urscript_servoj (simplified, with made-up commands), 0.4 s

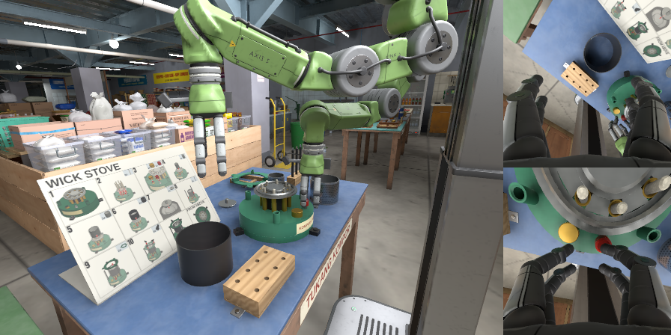R joints -62 -12 48 56 142 112 -79, 269 155 869, 2 -1 -100, 26 -97 1, 38, tips 18 -27 147, 18 27 144, -18 27 146, -18 -27 147. L joints 42 -19 83 50 119 150 -154, 381 470 1060, 0 0 -100, 64 -77 0, 126, tips 18 74 147, 18 -74 147, -18 -74 147, -18 74 147. Torso joints 837. Base. Camera 49 855 1186, 50 -82 -28, -86 -51 -4
right: servoj([-1.0881, -0.2036, 0.8345, 0.9768, 2.4832, 1.9614, -1.3858])
right: rq_move(178)
right: set_thumb([0.018, -0.027, 0.147])
right: set_index([0.018, 0.027, 0.144])
right: set_middle([-0.018, 0.027, 0.146])
right: set_ring([-0.018, -0.027, 0.147])
left: servoj([0.7369, -0.3281, 1.4438, 0.8640, 2.0716, 2.6097, -2.6841])
left: rq_move(0)
left: set_thumb([0.018, 0.074, 0.147])
left: set_index([0.018, -0.074, 0.147])
left: set_middle([-0.018, -0.074, 0.147])
left: set_ring([-0.018, 0.074, 0.147])
set_torso([0.837])
set_base([0.000, 0.000, 0.0000])

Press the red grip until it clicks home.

right: servoj([-1.0760, -0.2041, 0.8223, 0.9755, 2.5113, 1.9438, -1.3934])
right: rq_move(179)
right: set_index([0.018, 0.026, 0.148])
right: set_ring([-0.018, -0.027, 0.146])
left: servoj([0.7305, -0.3209, 1.4419, 0.8586, 2.0694, 2.6125, -2.6798])
left: rq_move(5)
left: set_thumb([0.018, 0.068, 0.147])
left: set_index([0.018, -0.068, 0.147])
left: set_middle([-0.018, -0.068, 0.147])
left: set_ring([-0.018, 0.068, 0.147])
set_torso([0.836])
